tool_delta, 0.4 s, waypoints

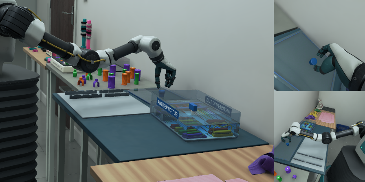R 153 480 2056, 1 100 0, 79 -1 61, 38, tips 15 21 125, 23 73 126, 6 74 125, -10 40 66, -22 39 60. Base. Camera 542, 2 24 97, 100 -6 0

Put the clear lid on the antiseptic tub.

R504501506500500500501t500500500i500499500m500500499r500500500l500500500 B500500500
